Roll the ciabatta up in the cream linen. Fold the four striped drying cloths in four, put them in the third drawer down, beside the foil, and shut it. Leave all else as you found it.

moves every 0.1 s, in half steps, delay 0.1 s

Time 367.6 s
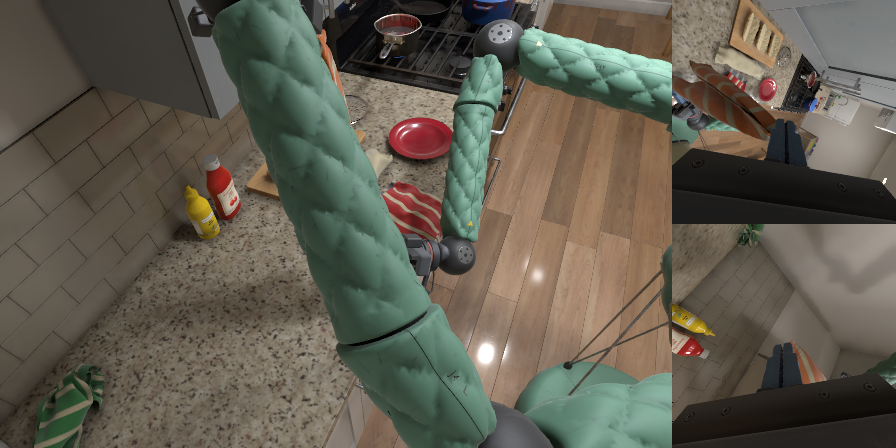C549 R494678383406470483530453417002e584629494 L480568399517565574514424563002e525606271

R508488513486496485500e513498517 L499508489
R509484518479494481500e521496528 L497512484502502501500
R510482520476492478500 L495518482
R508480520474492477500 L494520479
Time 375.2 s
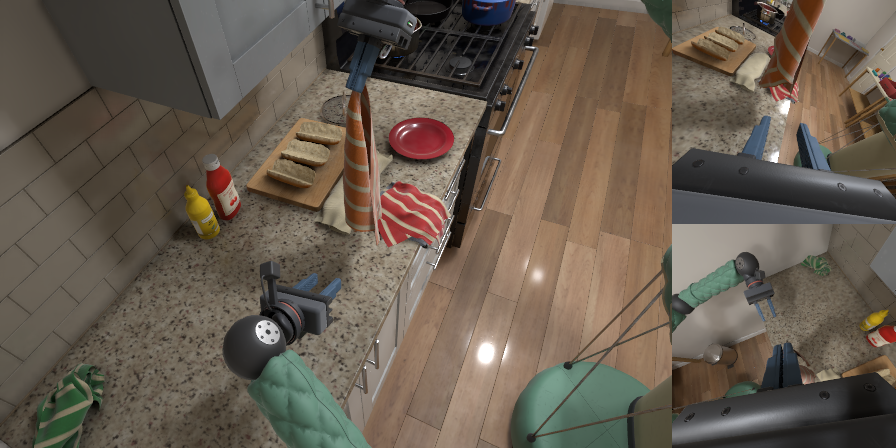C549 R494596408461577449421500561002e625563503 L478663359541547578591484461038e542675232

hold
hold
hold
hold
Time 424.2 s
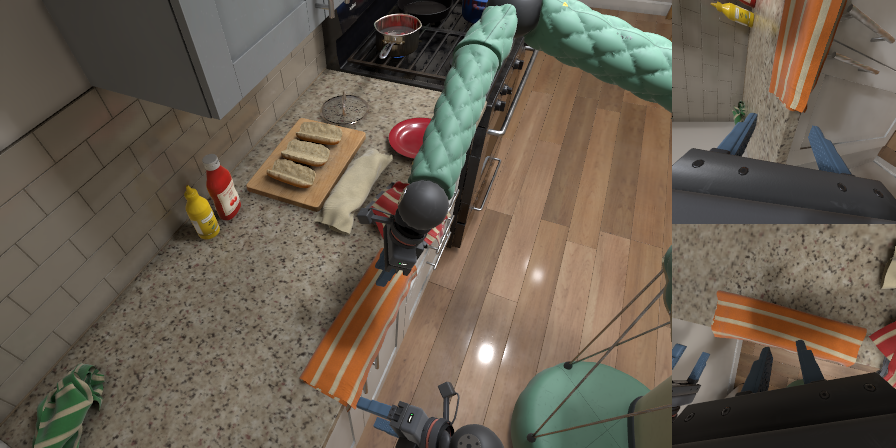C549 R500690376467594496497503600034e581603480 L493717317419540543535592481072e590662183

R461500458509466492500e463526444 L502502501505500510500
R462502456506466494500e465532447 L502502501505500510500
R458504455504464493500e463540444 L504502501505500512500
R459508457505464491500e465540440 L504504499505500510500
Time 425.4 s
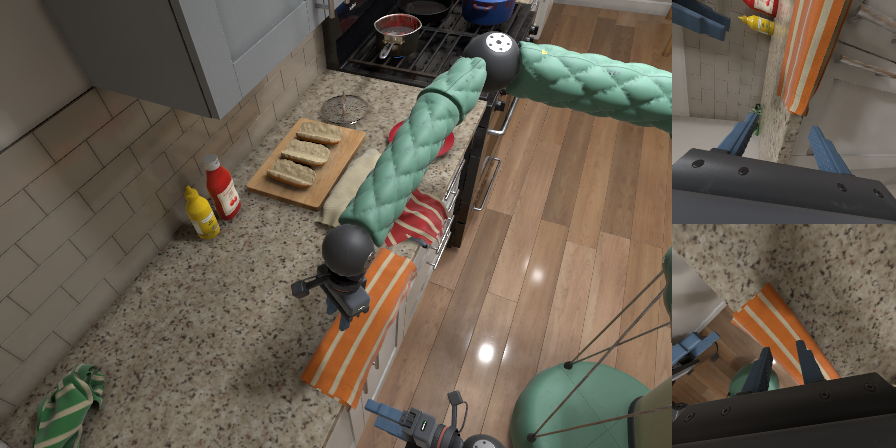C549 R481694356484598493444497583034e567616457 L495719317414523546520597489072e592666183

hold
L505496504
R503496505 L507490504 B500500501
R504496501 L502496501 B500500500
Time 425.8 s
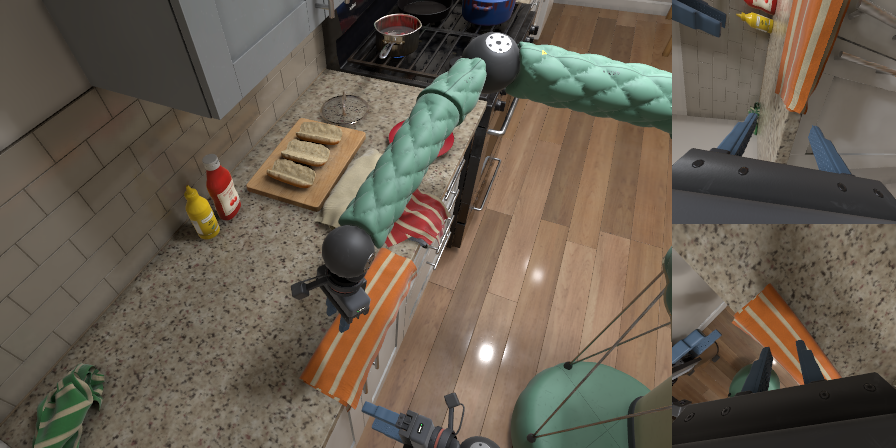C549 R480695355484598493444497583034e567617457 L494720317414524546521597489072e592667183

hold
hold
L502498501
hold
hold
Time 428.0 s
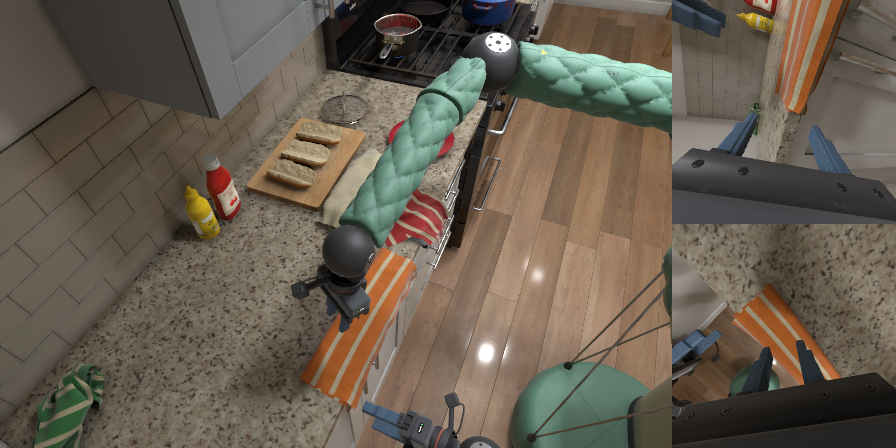C549 R480695355484598493444497583034e567617457 L494720317414524546521597489072e592667183

hold
B500499500
B497489500
B493475500
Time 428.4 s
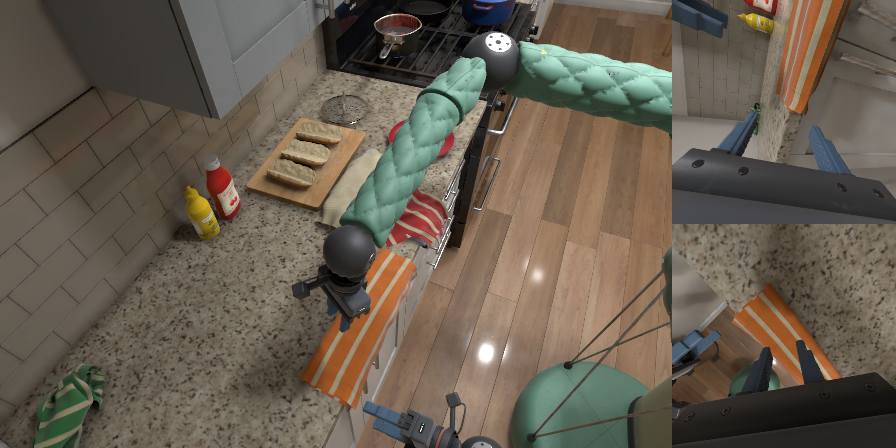C549 R481695356484598494444496583034e568616459 L494721317414524546521597489072e593666185

B490465501
B490463501
B493472501
B496485499
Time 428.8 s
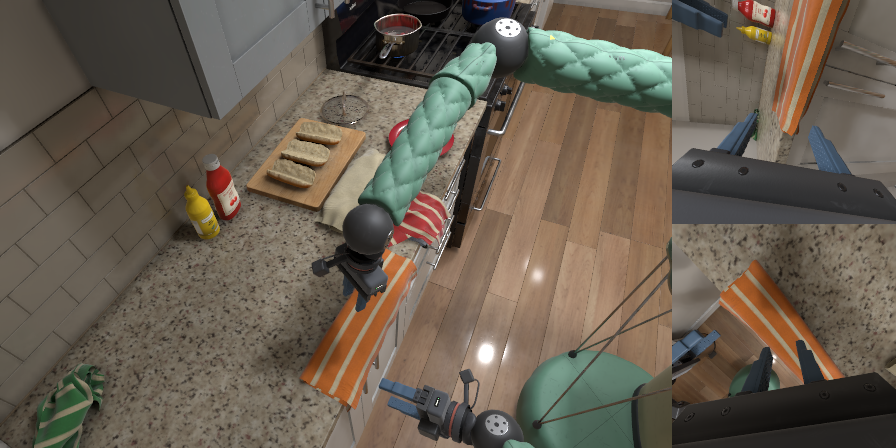C549 R491693370483598492444497583034e577616472 L505718331414523545520597488072e602667196

hold
hold
hold
L509492505499500502500
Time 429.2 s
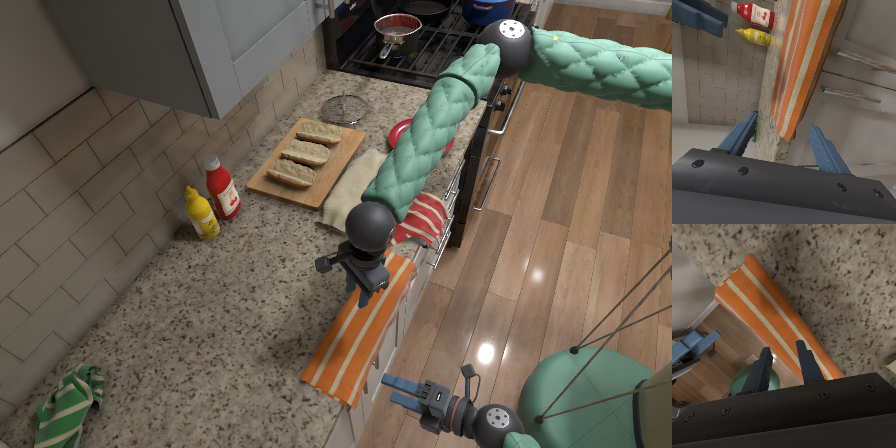C549 R489696367484599494444496583034e577617470 L503722329414524546522597490072e602667197

hold
hold
L503494503
hold
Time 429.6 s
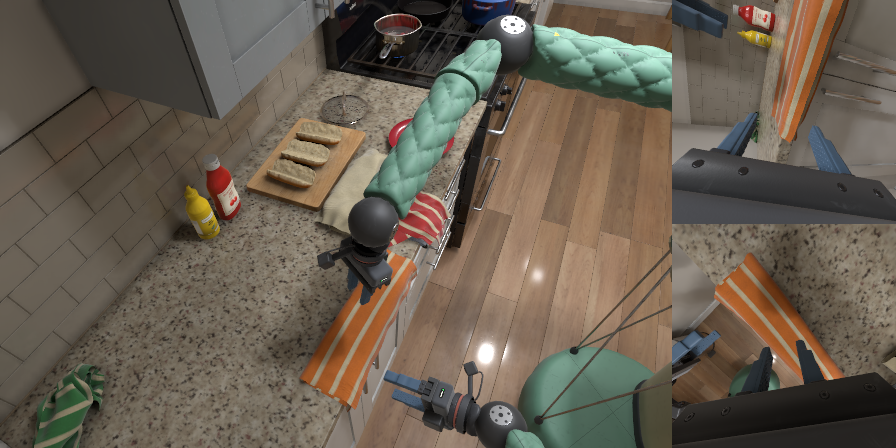C549 R491694370483598493444497583034e578616472 L505719332414523546520597489072e602667198

hold
R502498501 L500498500
R505494510 L503494509 B500500501
R505492518499502502500 L503494518500502500500 B500500504
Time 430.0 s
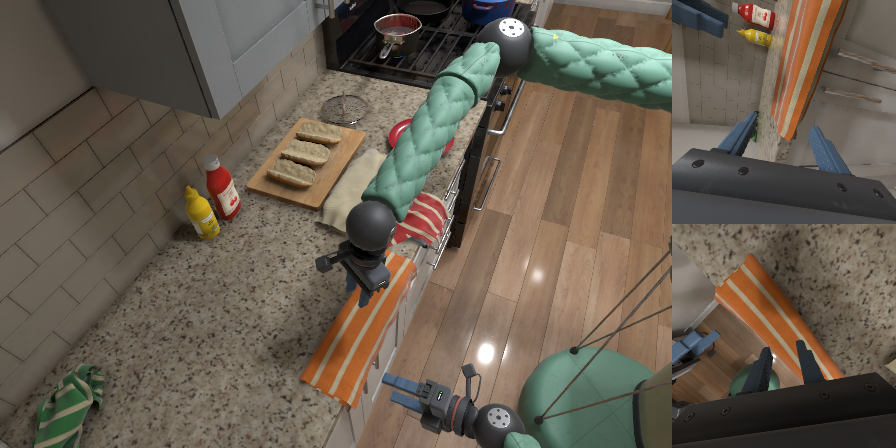C549 R490695370484598493444496583034e577616472 L504720331414523545521597489072e602667198

R504494527500504500500 L501494523500504500500 B500500507
R503498530500504500500 L498496527500504500500 B499500509
R501498536500504500500 L495498534500504500500 B499500512
R503496543500506500500 L495498541500506500500 B499500515
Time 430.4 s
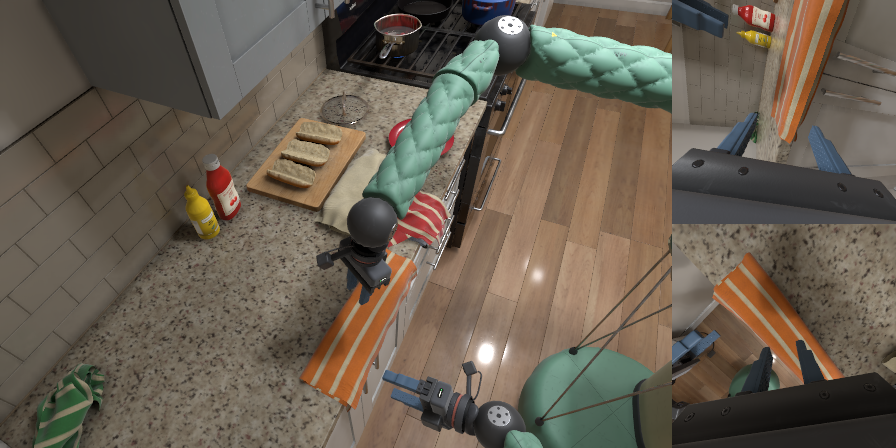C549 R490695370484598493444496583034e576617473 L504720332414524546521597489072e604672197

R502496551500508500500e507506523 L493496548499508502500 B499500517
R503498556500508500500e510500526 L493496554499508502500 B499500518
R503496562500508500500 L492496556500508500500 B499500520
R504498566500508500500 L491496560500508500500 B499500522
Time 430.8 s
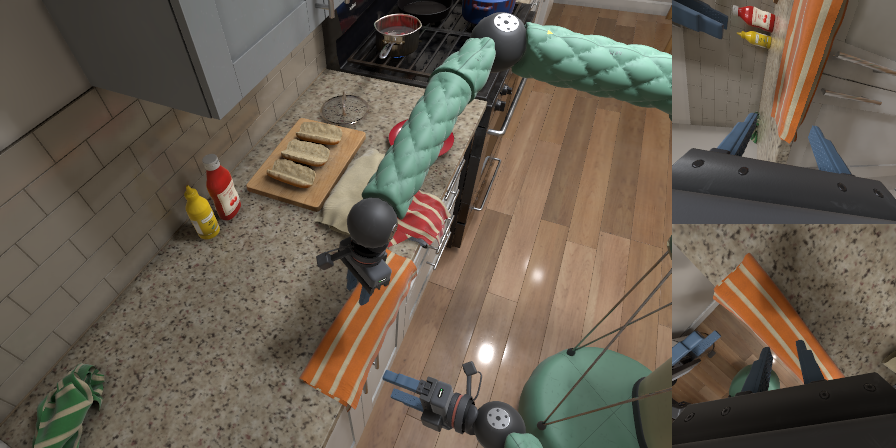C549 R491695370483598493444496583034e574615474 L504720331414523546520597489072e609680197

R503498568500510500500 L490496564500508500500 B499500523
R503498568500510500500e512506535 L490496564500510500500 B499500523
R503496570500508500500e512506535 L492498565500510500500 B499500523
R503494568500508500500e512508535 L491496562500510500500 B499500522
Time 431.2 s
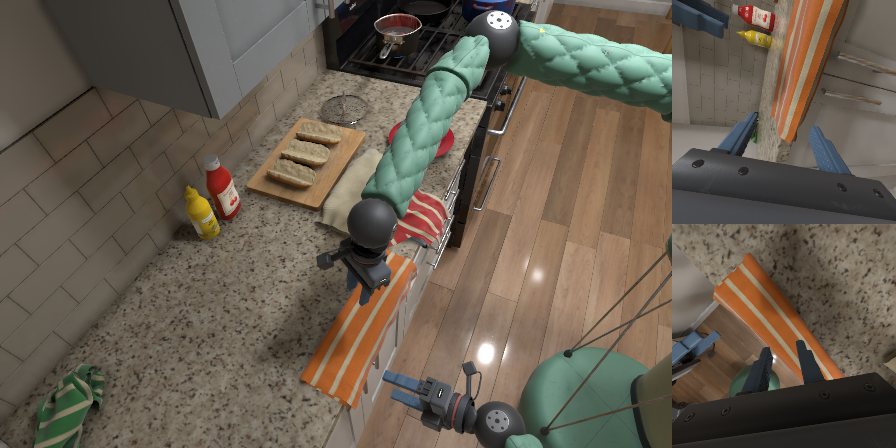C549 R490695370484598493444497583034e571614476 L504720331414523546521597489072e613688198

R504496566500510500500e511510533 L491496562500508500500 B499500522
R503496562500508500500e511506531 L492496558500508500500 B499500521
R502496559500508500500e510508528 L493498554500508500500 B499500520
R502496553500508500500e509510526 L493498548500508500500 B499500518
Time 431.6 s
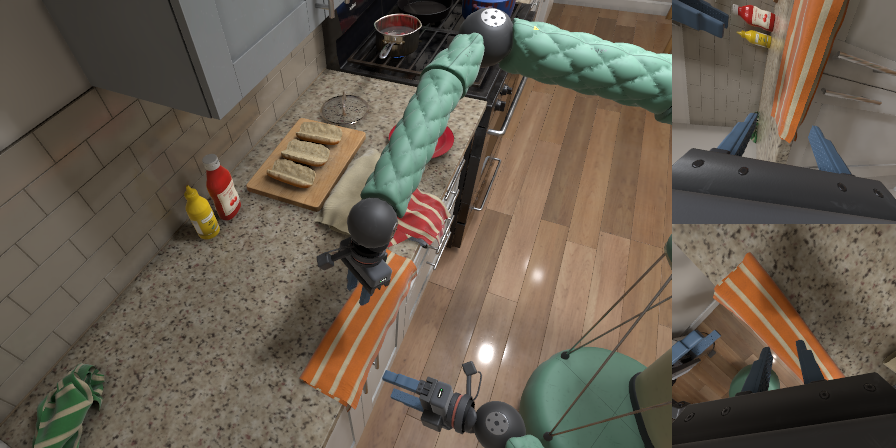C549 R490695370484598493444497583034e568614478 L504720331414523546521597489072e617693199

R504498545500506500500e508506521 L494496544500506500500 B499500515
R503498543500504500500e505506516 L495496541499506502500 B500500514
R502496534500504500500e503510511 L496496532 B500500511
R500496525500504500500 L498498525500504500500 B499500509
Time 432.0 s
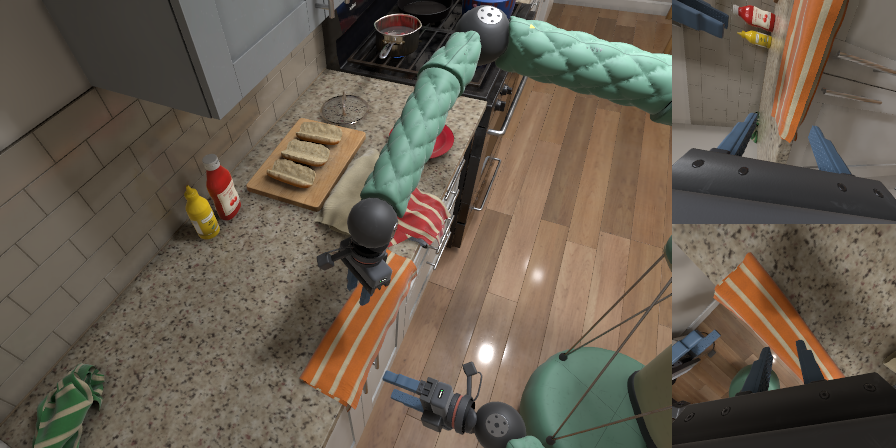C549 R490695370484598493444497583034e566613479 L504720331414523546520597489072e619696200

R503498518 L499498516 B499500506
R506496508 L502496507
hold
L501496503
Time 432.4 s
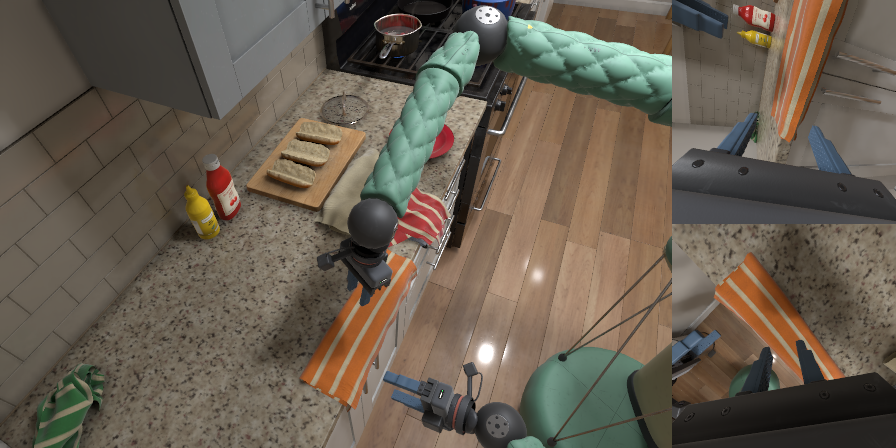C549 R491695370484598493444497583034e566613479 L505720331414523546520597489072e620697200

R501498503
hold
hold
R502498501
R494500494500496500500 L499498497
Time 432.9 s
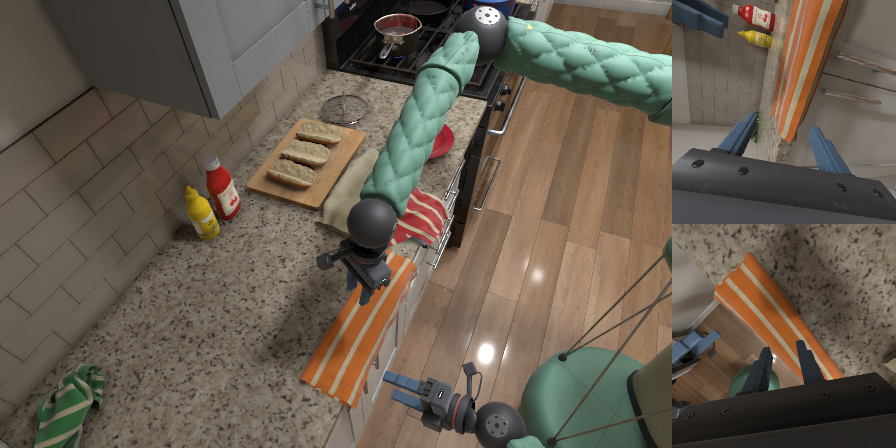C549 R491695370484598493444497583034e566613479 L504720331414523546520597489072e620697200

R484504484501490498500 L496500494501500503500
R471510472503484497500 L488504490503500505500
R460514460504478495500 L485508487503500505500
R452518453504474495500 L484508484503500505500
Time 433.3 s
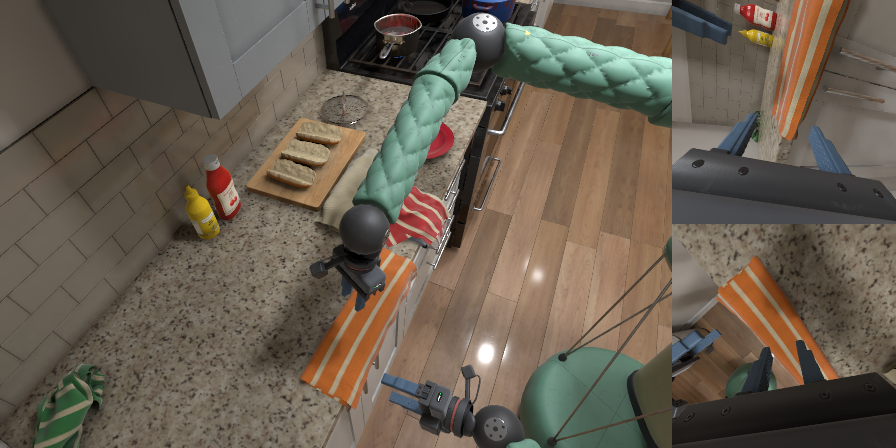C549 R484697364487599493434497575034e562617470 L502721329414520546518598490072e621699200

R450518453504474495500e470538411 L485506482504500508500
R452516453504474495500 L486508485504502508500
R452516453504472495500 L484506484504502508500
R455516456504474495500 L484506484504500508500
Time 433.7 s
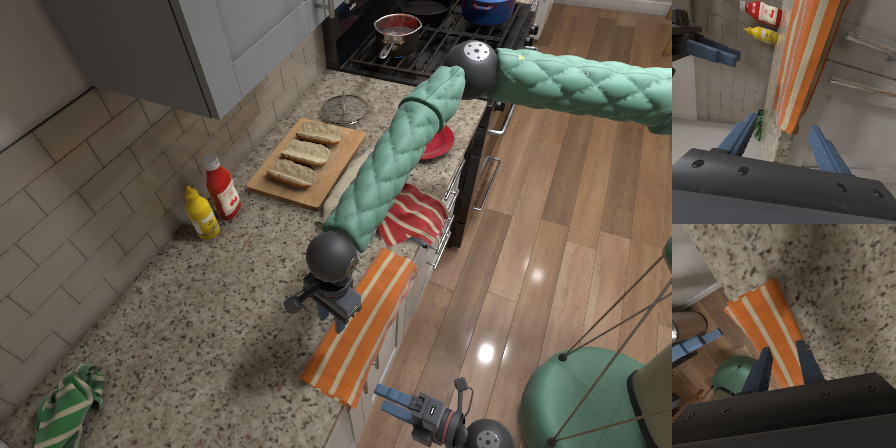C549 R472702353494600494420499560034e557624453 L497724325413514547513599493072e624703201

R458514459503476497500 L485506487
R468510469501482498500 L489504488501500504500
R479506481501488498500 L494500494501500504500
R492502493
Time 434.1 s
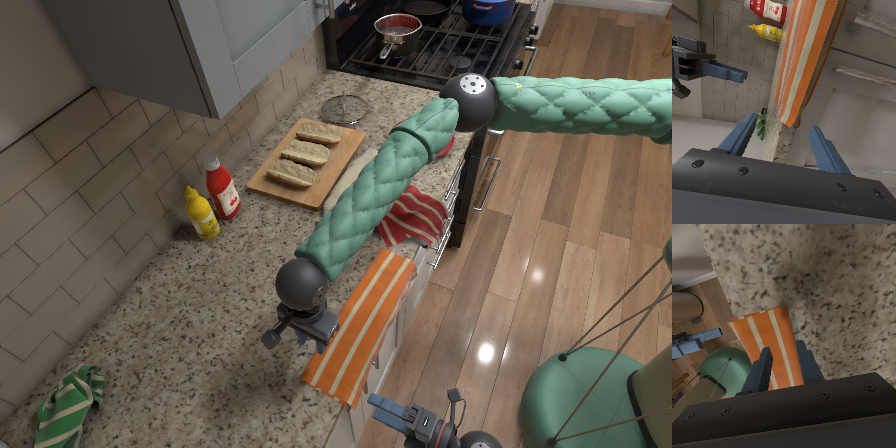C549 R465705346498600495413500549034e554630439 L495725322413511548510599494072e627707202

L502496501
hold
hold
hold
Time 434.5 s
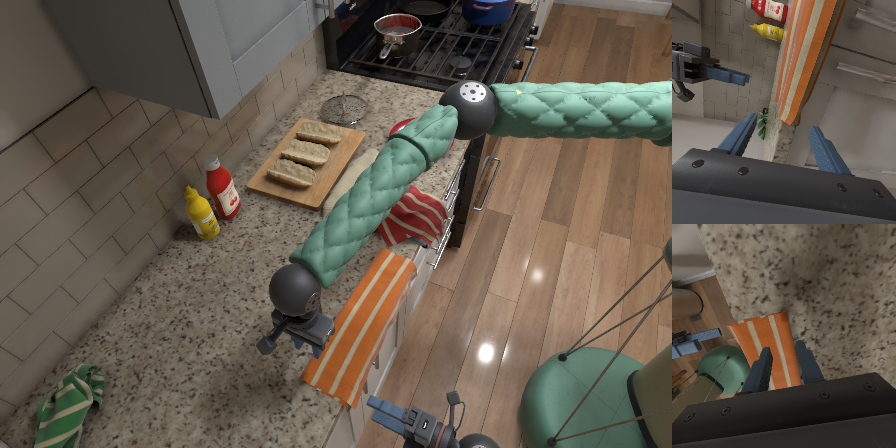C549 R464705345498600495412500548034e554630438 L495725322413510547509599495072e627707202

hold
R500498500 L499498502
R497498501 L499498504
Re498510472
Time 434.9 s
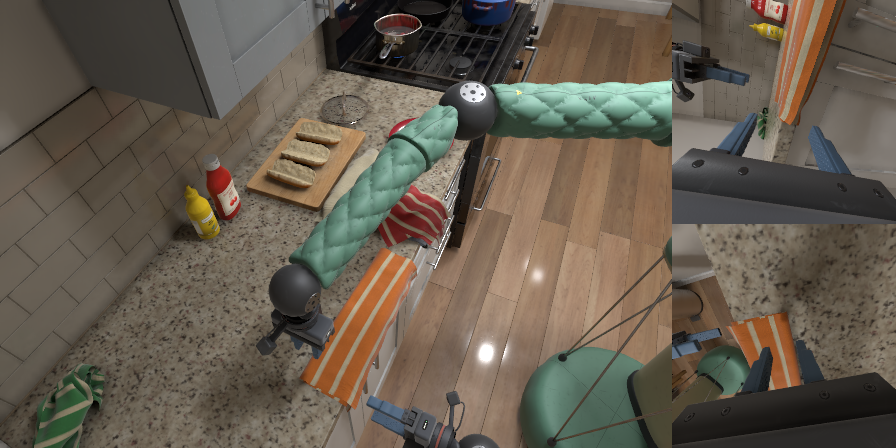C549 R464706345498600495412500548034e554631438 L494725322413511547509599495072e627708203

L501496503
L502496501
hold
R503500499
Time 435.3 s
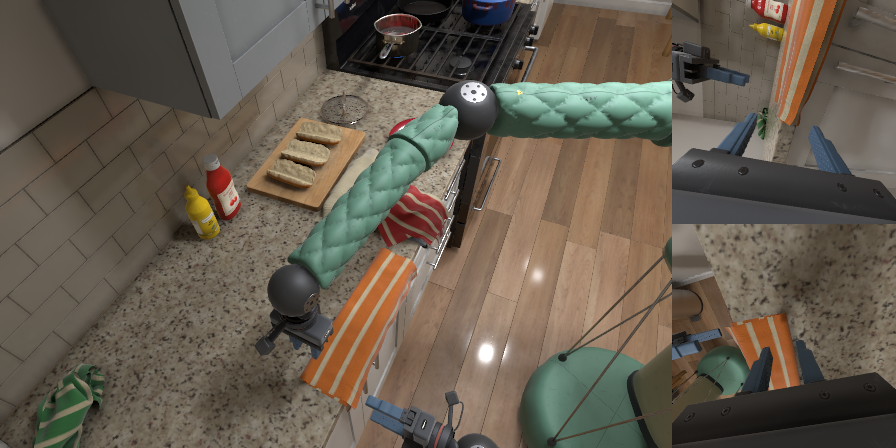C549 R464706345498600495412500548034e554630437 L494726322413511547509599495072e627708203

R501506492502498501500
R497516484503498499500
R495526477504500499500
R495536477505500497500
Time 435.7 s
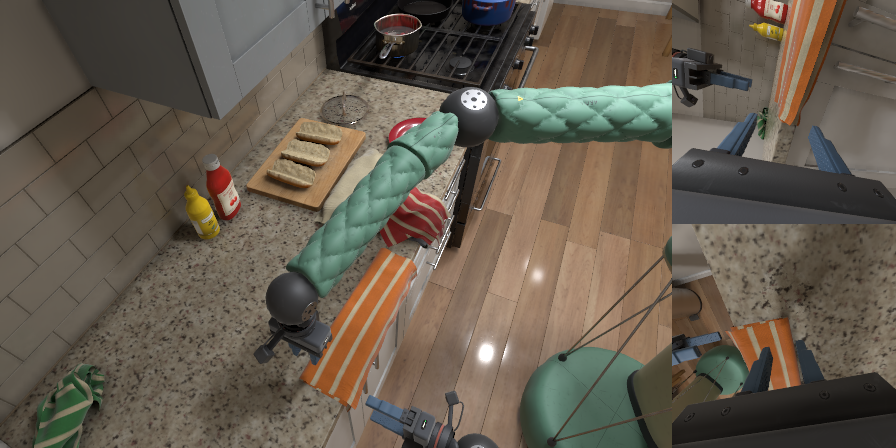C549 R462709341498600497412500547034e554633431 L494726322413511547509599495072e627708203

R495542482505500497500
R497544491504500499500
R501544498e499542449
R504540501500500500500e501540458
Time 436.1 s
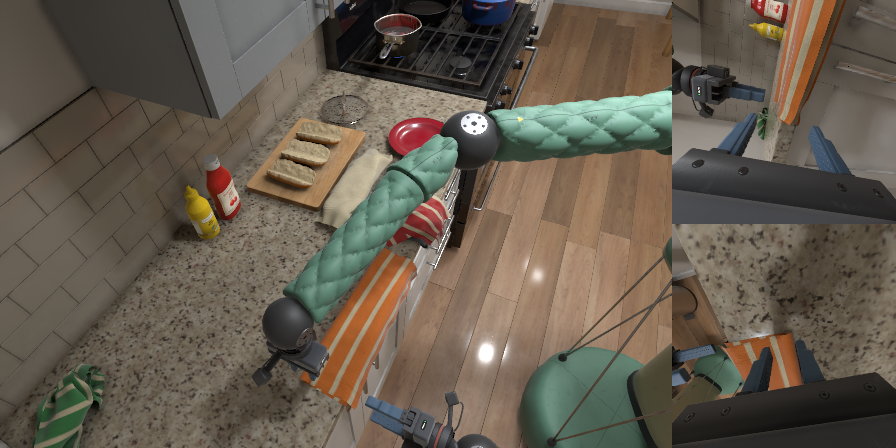C549 R461720338500600500412500547034e554639424 L494726322413511547509599495072e626708203

R503528503500500500500e503532463
R504518501
R504506501
hold
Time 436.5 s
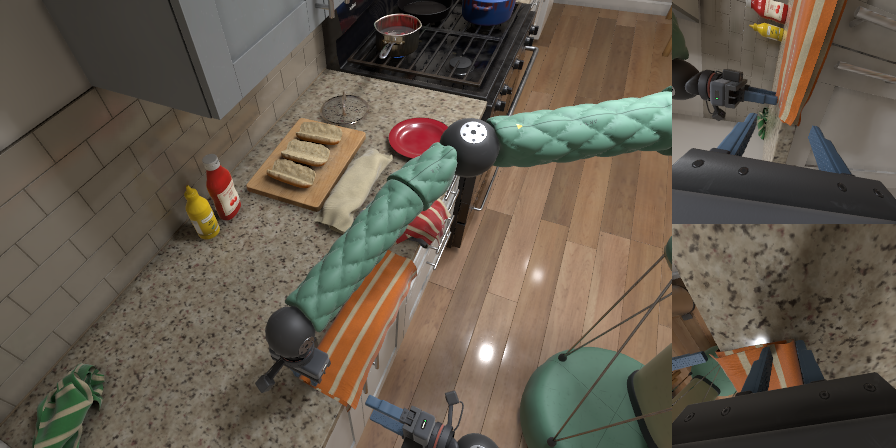C549 R461725338500600500412500547034e554642422 L494726322413511547509599495072e627707203

hold
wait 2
R503498503
R503500503
R503502503
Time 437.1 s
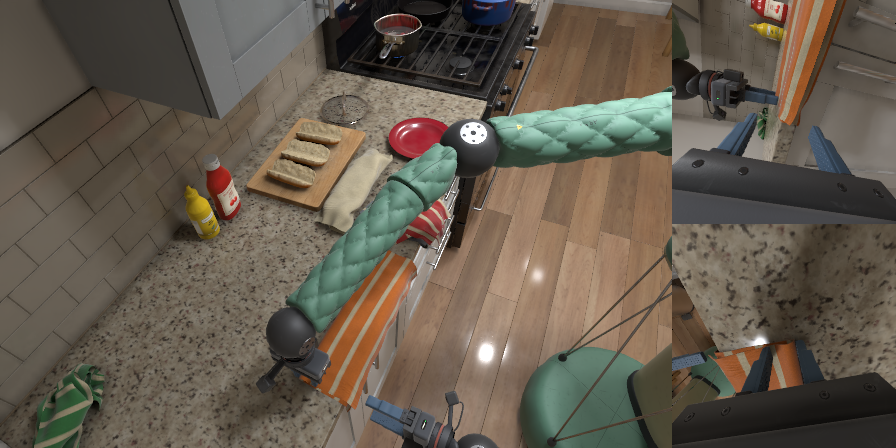C549 R461725338500600500412500547034e554642423 L494726322413511547509599495072e627707203

hold
R504500501
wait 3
R504500501500500500493
hold
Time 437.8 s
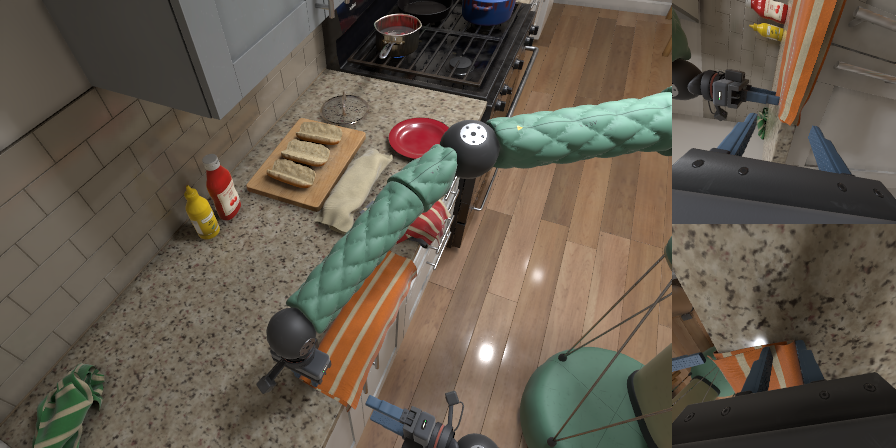C549 R461726338500600500412500547034e554642422 L494726322413511547509599495072e627707203

R506500500500500500493
R508500501499500502493
R509500499
R508500501500500500493
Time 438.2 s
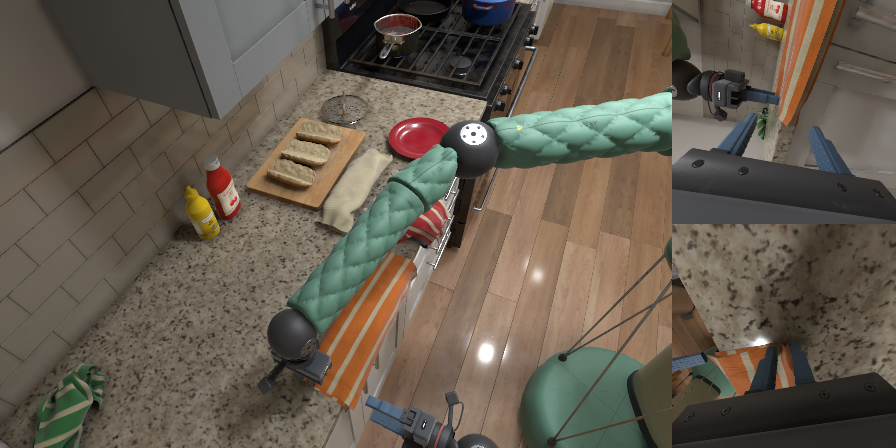C549 R462726338500600500412500547020e554642423 L494726322413510547509599495072e627707203

R509500499
R506500500500500500495
hold
R503500503500500500497
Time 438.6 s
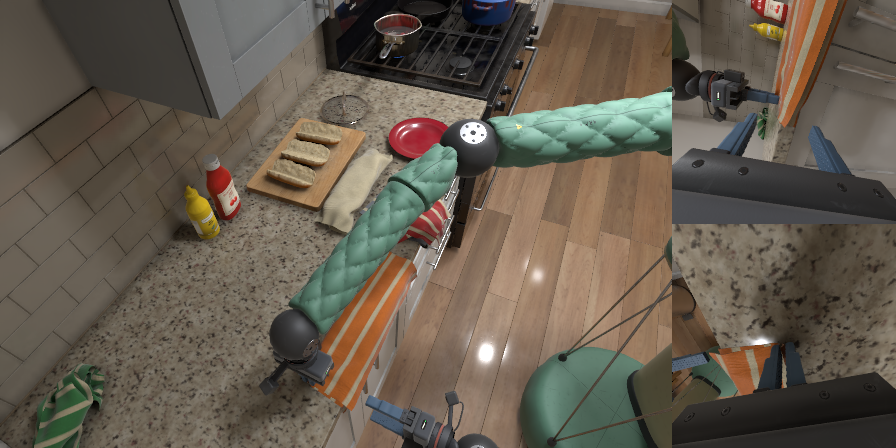C549 R463726337500600500412500547008e554642423 L494726322413510547509599495072e627707203

hold
R504500501500500500497
hold
hold
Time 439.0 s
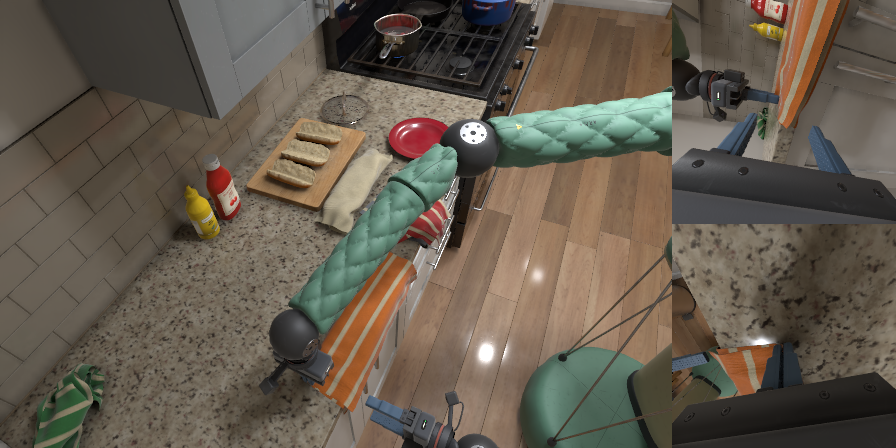C549 R463726337500600500412500547003e554642423 L494726322413511547509599495072e627707203

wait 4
Le485494500
Le477478495
Le473470493
Le475468494
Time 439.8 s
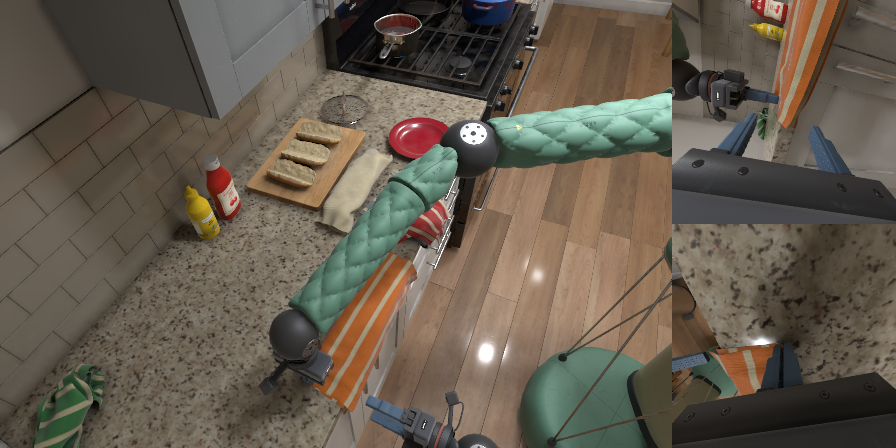C549 R463726337500600500412500547003e554643423 L494725322412510547509599495072e624703201

Le474468496
Le473468498
Le473468498
Le473468498
